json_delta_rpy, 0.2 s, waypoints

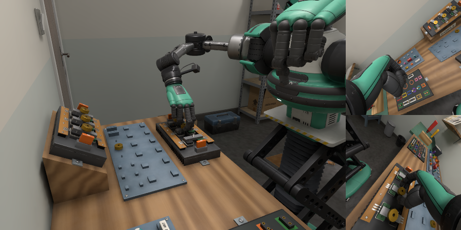R 430 -128 68, 0 0 -100, -1 100 0, 28, tips 15 26 124, 24 69 125, 7 70 124, -10 40 65, -22 39 59. L 431 243 306, 0 0 -100, -100 1 0, 0, tips 21 -44 81, 17 -48 125, 6 -43 74, -10 -40 66, -22 -38 60. Base. Camera 736 500 387, -36 -85 -38, -92 39 0

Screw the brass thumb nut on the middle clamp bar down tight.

{"right": {"position": {"x": 1.2, "y": 0.3, "z": 0.6}, "rotation": {"roll": 0.0, "pitch": 0.0, "yaw": 23.0}, "grip": 0.35, "thumb": {"thumb_x": 0.0, "thumb_y": -3.3, "thumb_z": 1.1}, "index": {"index_x": 0.0, "index_y": 1.8, "index_z": 1.1}, "middle": {"middle_x": 0.0, "middle_y": 1.6, "middle_z": 1.0}, "ring": {"ring_x": 0.0, "ring_y": 0.0, "ring_z": 1.1}, "little": {"little_x": 0.2, "little_y": 0.0, "little_z": 0.0}}, "left": {"position": {"x": 0.0, "y": 0.2, "z": 0.0}, "thumb": {"thumb_x": 0.4, "thumb_y": -0.2, "thumb_z": -0.1}, "index": {"index_x": -0.1, "index_y": -0.1, "index_z": 0.1}, "middle": {"middle_x": 0.0, "middle_y": 0.0, "middle_z": -0.1}, "ring": {"ring_x": 0.0, "ring_y": 0.0, "ring_z": -0.1}, "little": {"little_x": 0.0, "little_y": 0.0, "little_z": -0.1}}, "base": {"forward": 0.1, "left": 0.0, "turn_left": 0.0}}
